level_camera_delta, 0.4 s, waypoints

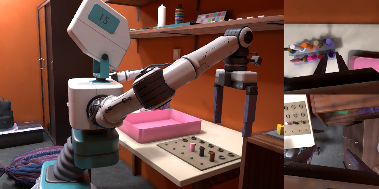R 271 216 721, 0 100 0, 30 0 -95, 128. L 157 369 1728, 25 94 23, 67 0 -75, 34. Base. Camera 463, 0 17 98, 100 -2 0

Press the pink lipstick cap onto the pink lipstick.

R500500500 L510453429500505500500 B500500500
